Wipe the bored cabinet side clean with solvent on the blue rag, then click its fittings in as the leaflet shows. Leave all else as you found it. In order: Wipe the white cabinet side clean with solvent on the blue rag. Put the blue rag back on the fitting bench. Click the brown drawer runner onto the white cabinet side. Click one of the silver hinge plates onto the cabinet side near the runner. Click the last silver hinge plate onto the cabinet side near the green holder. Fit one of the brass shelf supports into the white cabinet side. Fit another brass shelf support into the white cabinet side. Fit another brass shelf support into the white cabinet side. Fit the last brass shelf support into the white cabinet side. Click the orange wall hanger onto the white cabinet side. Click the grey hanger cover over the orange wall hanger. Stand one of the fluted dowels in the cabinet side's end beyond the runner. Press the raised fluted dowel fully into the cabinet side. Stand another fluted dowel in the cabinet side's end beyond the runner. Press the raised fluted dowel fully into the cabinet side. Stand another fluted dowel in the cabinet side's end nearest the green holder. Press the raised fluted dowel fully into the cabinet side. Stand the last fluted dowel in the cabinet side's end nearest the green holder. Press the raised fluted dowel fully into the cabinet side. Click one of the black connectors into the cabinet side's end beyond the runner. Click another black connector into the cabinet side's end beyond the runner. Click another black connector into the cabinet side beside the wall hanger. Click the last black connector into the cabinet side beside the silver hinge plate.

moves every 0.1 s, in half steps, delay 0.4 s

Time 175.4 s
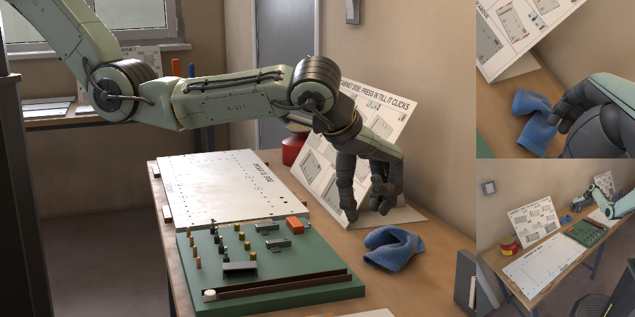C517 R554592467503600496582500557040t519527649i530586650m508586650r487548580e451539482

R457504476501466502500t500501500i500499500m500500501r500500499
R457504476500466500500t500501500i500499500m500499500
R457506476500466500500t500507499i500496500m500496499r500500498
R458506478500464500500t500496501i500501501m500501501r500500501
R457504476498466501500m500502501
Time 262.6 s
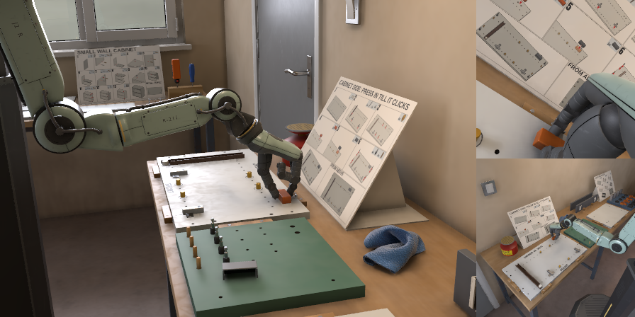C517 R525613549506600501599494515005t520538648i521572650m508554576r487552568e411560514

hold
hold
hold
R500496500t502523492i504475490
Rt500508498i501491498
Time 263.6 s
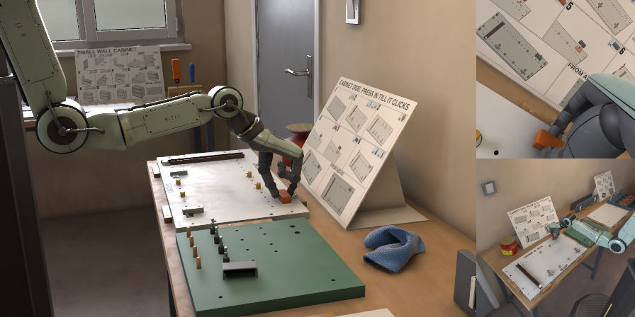C517 R525612549505600501599495515007t520537648i521573651m508554576r487552568e411560514

R498450494t500494500i499508499m500499503r500498503
R490440468500502500500t500491501i498511500m500500505r500499506
R482444437t500489501i498511500m500497507r500499506
R473466414499502503500t500489500i499510500m500499509r500499507
R470488402499504503500t500489500i500510500m500498505r500498505
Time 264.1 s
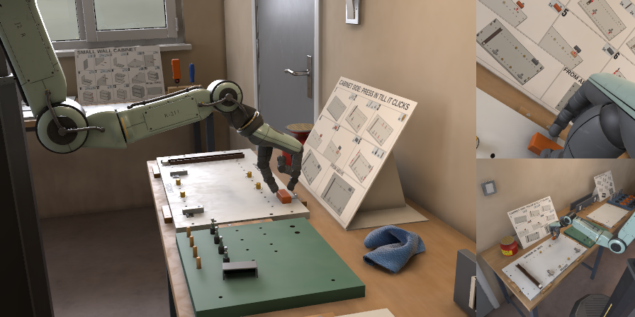C517 R525607549505600501599495515011t519534648i521575650m508554576r487552568e411560514

R471498396t500489500i500511500m499501505r500498505
R471502396498502501500t500489500i500511500m500501503
R469502398498504501500i500508500
R469502398499504503500
R468502399t500499500
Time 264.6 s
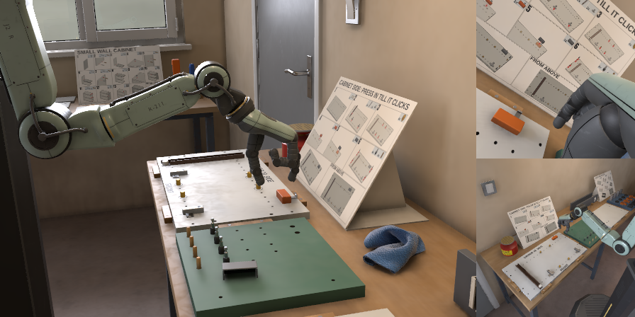C517 R519597528505600501599495512034t519518649i519593650m508551586r487549578e406562510

R469500398498502501500m500500501
R469502398498504501500
R469502398
R469500398498504501500
R470500399498504504500
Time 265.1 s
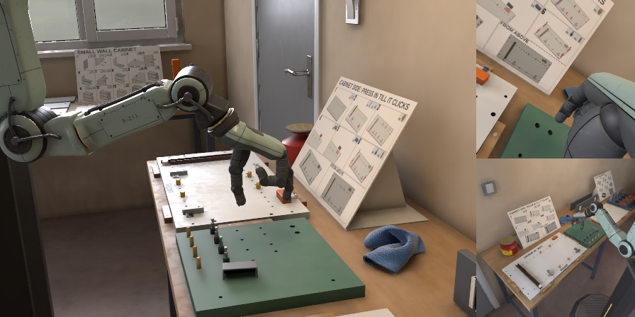C517 R511597499504600501599496510049t519509649i519602650m508552589r487548580e398562507

R472502398498504504500
R473502403
R478510428498502501500
R487516456
R495512479
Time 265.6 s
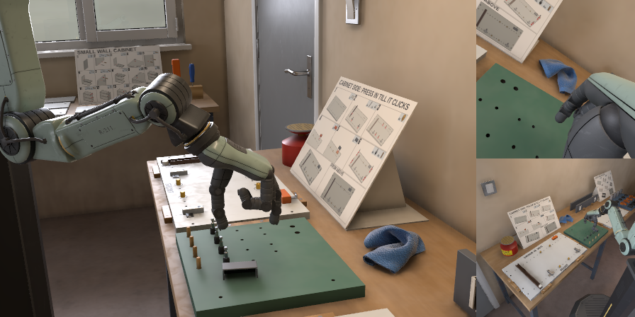C517 R503597470503600501600497507049t519509649i519602650m508552590r487548580e398562504

hold
hold
hold
R498522501500502500500
R499542503
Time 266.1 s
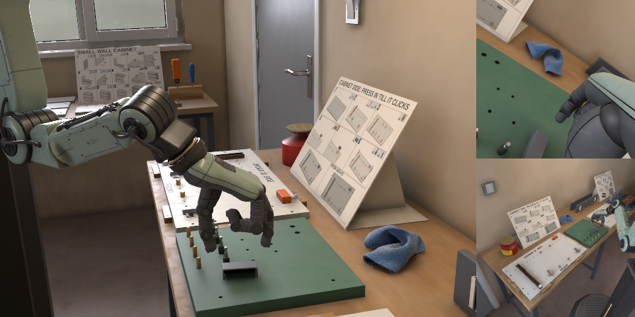C517 R499600456503600500600497506049t519509649i519602650m508552590r487548580e401562500

R499548503
R500542500
R500526500
hold
hold
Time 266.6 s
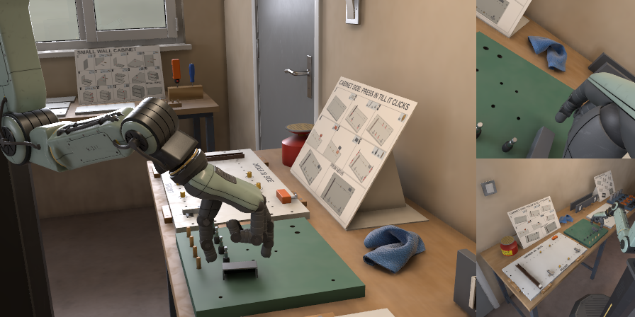C517 R499606456502600500600498505049t519509649i519602650m508552590r487548580e400562501

hold
R500502500t500502500i500499500
R500504500t500505500i500496500
Rt500505500
Rt500505500i500496500
Rt500504500i500495500
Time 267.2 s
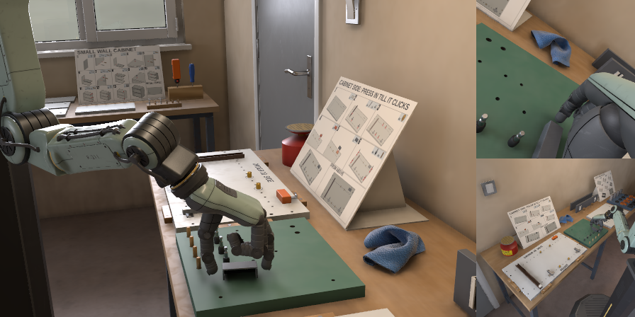C517 R499610456503600500600497505049t519509649i519602650m508552590r487548580e399562502

Rt500504500
Rt500504500i500495500
Rt500504500i500495500
Rt500499500i500499500
Rt501505499i501495499m500500499r500500499
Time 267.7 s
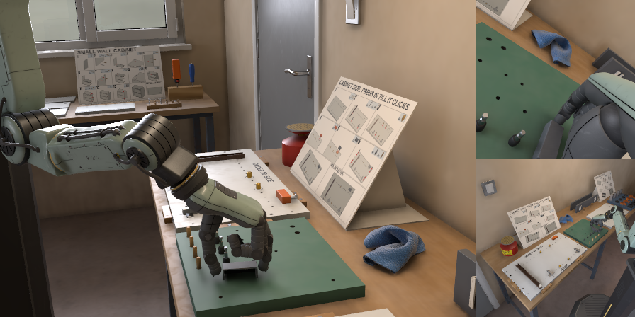C517 R499611456503600500600497505039t519516649i519596650m508552590r487548580e399562502

Rt501510499i501491499m500500496r500500496
Rt501513498i501488498
R500498500m500500496r500500496
R500490500t500514498i501487498m500500496r500500497
R500476500m500500496r500500497
R501454502m500500496r500501497
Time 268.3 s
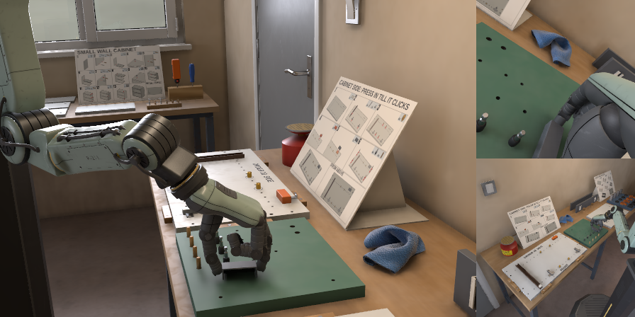C517 R499611456503600500600497505035t520518648i520592650m508552587r487548577e399562502

R502438511500498500500t501513499m500500496r500501497
R511442541500484500500
R523456574500472500500m500500497r500501497
R530474591501466502500
R531490595501464502500m500501498r500501498
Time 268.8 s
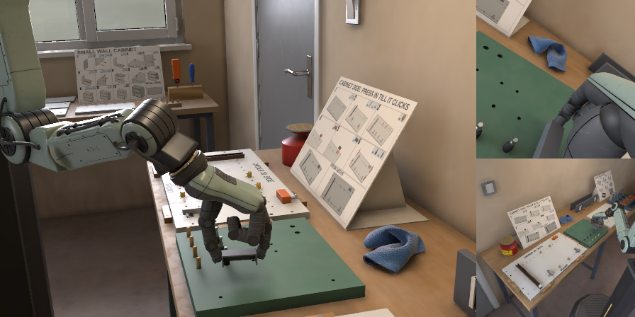C517 R499605456503600500600497505034t519519648i519592650m508552582r487548573e400562501

R530498594500462500500
R526500589502462499500m500502498r500502499
R526500584503464501500
R525500580503464501500
R523500574503462501500
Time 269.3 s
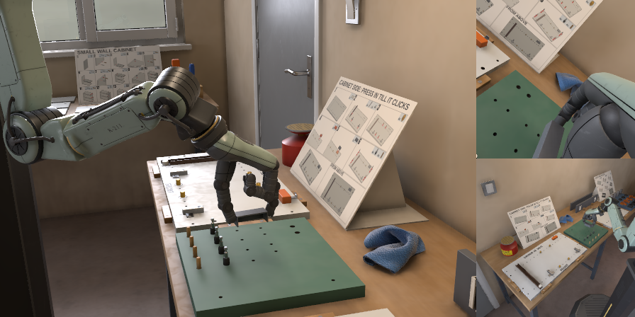C517 R505595479502600500594498533034t519519649i519592650m508553577r487550568e403562501

R523500569502462499500
R520502566502464499500
R518502563503464501500
R518500558503464501500
R519500557502464499500
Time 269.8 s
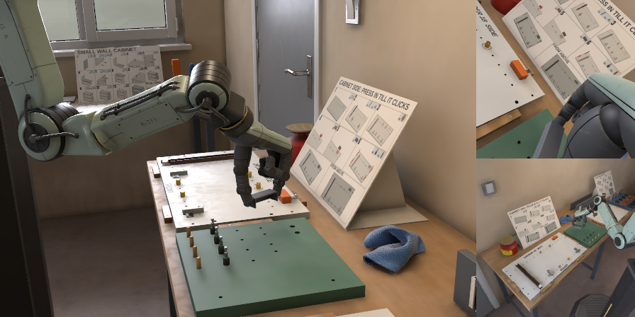C517 R512595501502600501577498564035t519519649i519592650m508555575r487552568e411561501

R518500555502464499500
R516500552500464500500
R516498552500464500500
R516500552503464501500
R515502550503464501500
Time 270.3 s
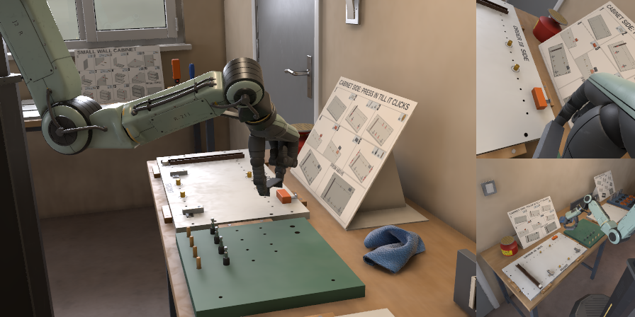C517 R517595518502600502550498587035t520519649i519592650m508555575r487552568e422558502

R515502550500464500500t500514498
R515504550500464500500
R515510550500464500500
R518518551502464499500
R515528548502466499500
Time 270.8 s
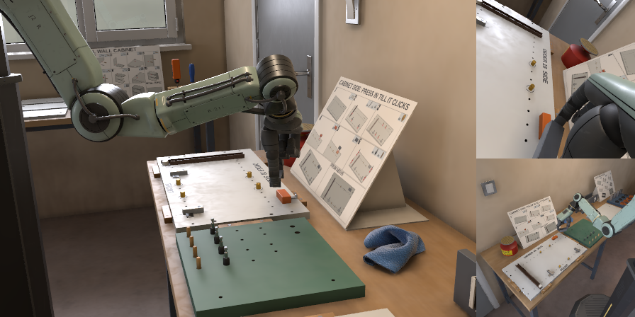C517 R521595533501600502516498599035t519519649i519592650m508555575r487552568e435553505

R509540530500478500500
R505546514500492500500
R501528502502498499500
R499508498
hold
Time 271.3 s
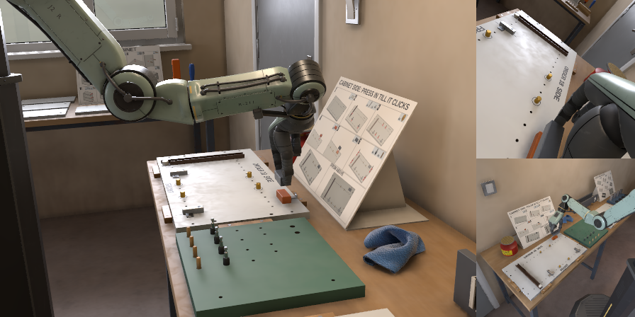C517 R525601547500600502482498598035t519519649i519592650m508555575r487552568e449545511

R498500501
hold
R498502501
R498504501
R498506501
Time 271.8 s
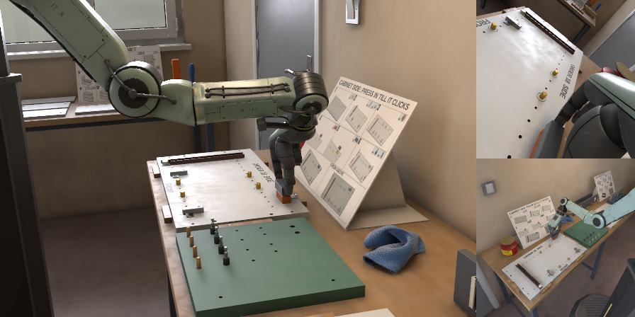C517 R525606547500600503480497598035t519519649i519592650m508555575r487552568e451543511

R498506501
R500506500
R500506500
R500504500
hold
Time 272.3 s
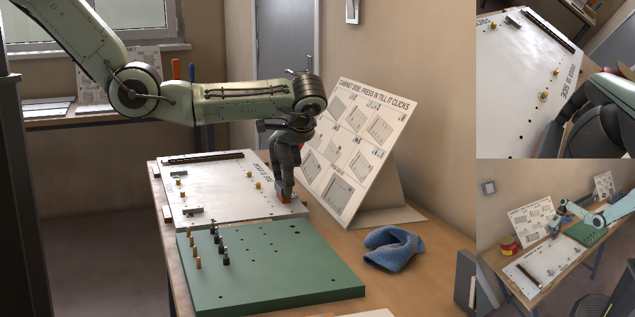C517 R525607548500600503480497598035t519519649i519592650m508555575r487552568e451543512

hold
R500508500t500516498i502484498m500499501
R500518500t501524496i504477496
R500522500i504476496
R497520499t502525495i504475495
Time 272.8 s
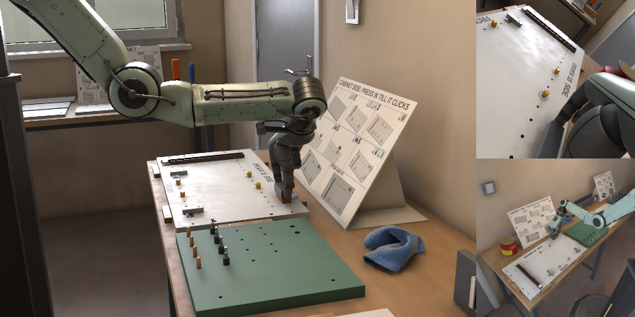C517 R525608548500600503480497598035t519519649i519592650m508555575r487552568e451543512

R496520498i503475495
R494526499
R494526499
R494522499
R497508499
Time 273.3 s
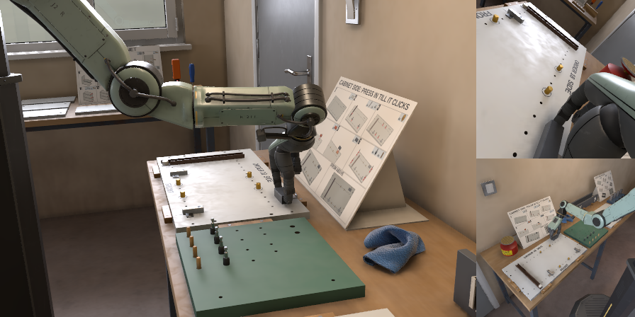C517 R525612548500600503480497598034t518520648i520592650m508554576r487552568e451543512

R499496498
R500494500
hold
R497496499
hold
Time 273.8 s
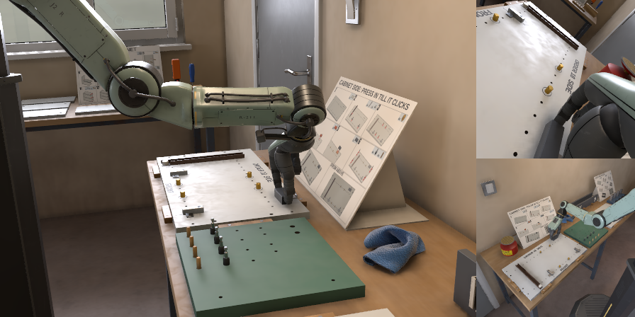C517 R525612548500600503481497598034t518520648i520592650m508554576r487552568e451543512

Rt502519497i502481497
R499494498t501506499i501494499
Rt500499500i500501500
hold
Rt500499500
R500496500i501500500
R500494500t500497500i500502500
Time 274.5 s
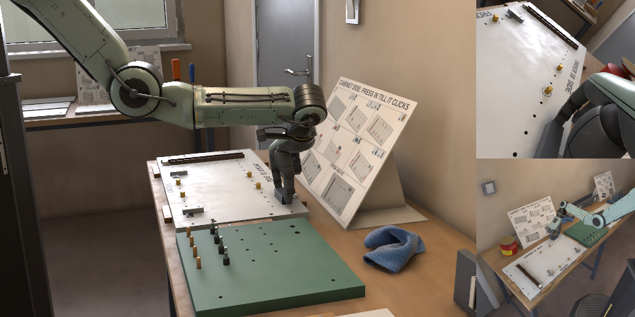C517 R525612548500600503481497598034t518519648i520592650m508554576r487552568e451543512

R500484500t501493500i500507500m500499504r500498503
R500476500i499507500m500500507r500497507
R498472501i499504500m500500507r500497508
R498474501t501499500m500500507r500499507
R500484500m500499506r500500505
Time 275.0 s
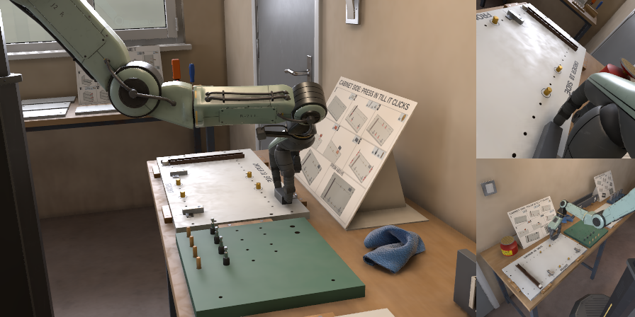C517 R525611548500600503480497598038t518517648i520595650m508554576r487552568e451543512

Rr500500503
Rm499500503r500500502
hold
R500496500t500503501i500499500m500500501
R499478498t500507501i500495500
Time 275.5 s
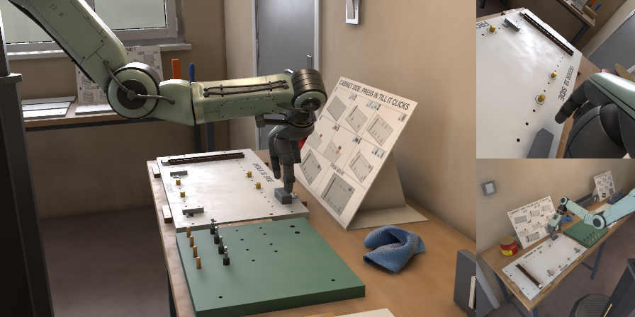C517 R525604548500600503480497598047t519511648i519601650m508552587r487549578e450544512

R491460494500504500500t500510500i500492500
R468468471500510500500t500511500i500490500
R445484448501518502500t500510500i500489500
R432494435503522501500t500510500i501489500
R427498431503522501500t500510500i501489500
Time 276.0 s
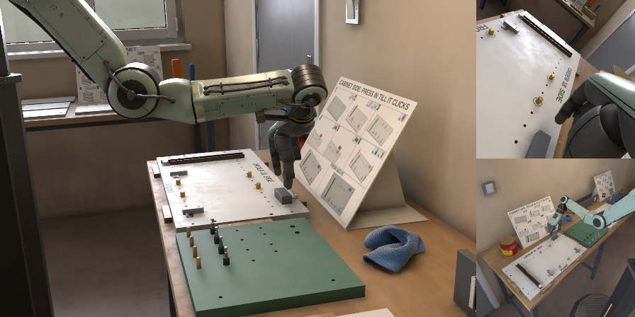C517 R525601548500600503481497598040t520515649i519598650m508552590r487549579e450544512

R426502430502524503500t500510500i501489500
R426504430502524503500t500503499i500495499
R426504430501524502500t500499500i500499500
R426502430501522502500t500501500i500498500
R424500431501522502500t500502500i500498500
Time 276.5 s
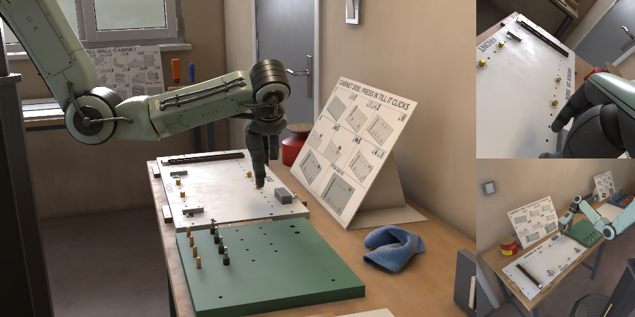C517 R509597532501600504499496600016t519531649i520581650m508552590r487549580e431554506

R427502431501524502500t501513497i502488497m500500497r500500498
R427502431501524502500t500502500i500499500m499500500r500499500
R428502433499522503500t500503500i500498500
R442510447499518503500t501508498i501492498m500500498r500500498
R463518467499512503500t500498501i500502501m500500501r500500501
